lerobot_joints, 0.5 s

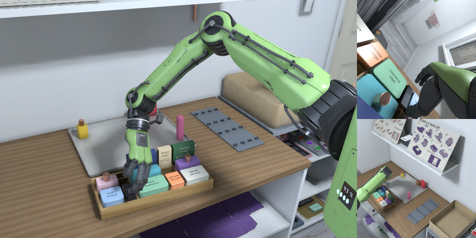R joints -46 117 87 51 22, 459 -393 82, 44 9 -89, -21 98 0, 61, tips 15 9 124, 21 86 125, 4 86 126, -10 40 66. Torso joints 627. Base. Camera 502 319 662, -21 -85 -48, -97 23 2
{"j1.pos": -46.4, "j2.pos": 116.8, "j3.pos": 87.4, "j4.pos": 50.5, "j5.pos": 22.1, "grip.pos": 64, "thumb_x.pos": 15.0, "thumb_y.pos": 9.3, "thumb_z.pos": 124.1, "index_x.pos": 20.8, "index_y.pos": 85.5, "index_z.pos": 125.0, "middle_x.pos": 4.4, "middle_y.pos": 85.6, "middle_z.pos": 125.7, "ring_x.pos": -9.8, "ring_y.pos": 40.2, "ring_z.pos": 66.1, "t1.pos": 627.5, "forward.pos": 0.0, "left.pos": 0.0, "turn_left.pos": 0.0}

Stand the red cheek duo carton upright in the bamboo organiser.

{"j1.pos": -46.5, "j2.pos": 117.0, "j3.pos": 87.4, "j4.pos": 50.6, "j5.pos": 22.3, "grip.pos": 64, "thumb_x.pos": 14.9, "thumb_y.pos": 9.6, "thumb_z.pos": 124.1, "index_x.pos": 20.7, "index_y.pos": 85.3, "index_z.pos": 125.0, "middle_x.pos": 4.4, "middle_y.pos": 85.8, "middle_z.pos": 125.7, "ring_x.pos": -9.9, "ring_y.pos": 40.5, "ring_z.pos": 65.7, "t1.pos": 685.6, "forward.pos": 0.1, "left.pos": 0.0, "turn_left.pos": 0.0}
